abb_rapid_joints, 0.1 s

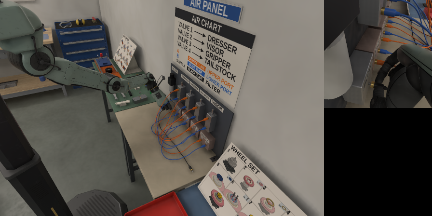R joints -5 46 31 -42 -81 144, 774 -96 40, 44 -17 -88, -50 -86 -9, 0, tips 21 43 128, 26 67 131, 8 54 76, -13 52 68. Torso joints 744. Base. Camera -123 -789 889, 61 52 -60, 65 -76 1
MoveAbsJ [-5.1,46.2,31.1,-41.5,-80.9,144.1], vmax, fine, tool0;
g_MoveTo 0.0;
Set_thumb [20.9,42.7,128.2];
Set_index [26.0,67.2,131.1];
Set_middle [8.2,53.9,75.8];
Set_ring [-13.5,52.1,67.6];
Set_torso [743.7];
Set_base [0.0,0.0,0.0];

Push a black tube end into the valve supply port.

MoveAbsJ [-4.6,50.6,22.2,-42.1,-77.1,146.7], vmax, fine, tool0;
Set_thumb [25.2,58.6,120.1];
Set_index [27.3,51.7,122.0];
Set_middle [8.2,53.9,75.7];
Set_ring [-13.5,52.2,67.7];
